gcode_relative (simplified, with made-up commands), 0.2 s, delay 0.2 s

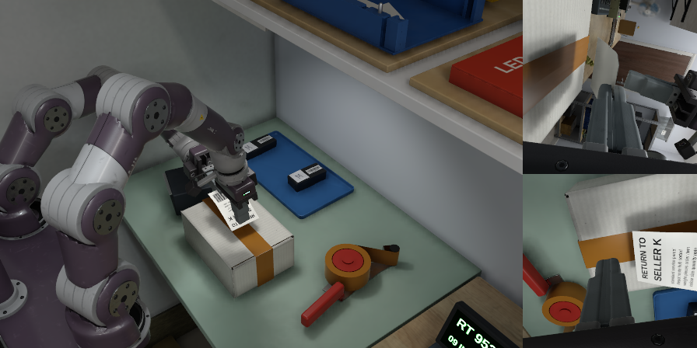R 430 -100 200, 11 -1 -99, 14 99 1, 0. L 473 25 178, -14 -98 -17, -2 -17 99, 0. Base. Camera -114 -816 1027, 51 60 -62, 74 -67 -4

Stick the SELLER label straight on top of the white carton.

T1 G91 G1 X5.5 Y7.8 Z-4.8 A0.1 B0.0 C3.1 S0.0
T2 G91 G1 X0.6 Y1.6 Z-4.8 A0.0 B0.0 C0.0 S0.0
